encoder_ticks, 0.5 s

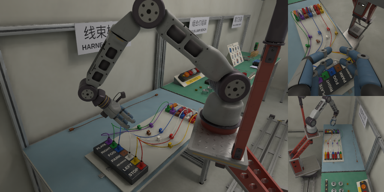R joints -24 47 101 -12 73 -102, 570 118 1021, -52 -44 -74, -67 74 3, 18, tips 19 -17 146, 18 17 147, -18 17 147, -18 -17 147. Torso joints 566. Base. Camera 236 792 1527, 32 -84 -44, -93 -38 3
1780,2586,3198,1916,2883,890,18,19,-17,146,18,17,147,-18,17,147,-18,-17,147,566,0,0,2048

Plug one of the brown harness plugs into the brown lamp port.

2019,2476,3291,2018,2749,910,18,19,-17,146,18,17,146,-18,16,147,-18,-16,147,566,0,0,2048
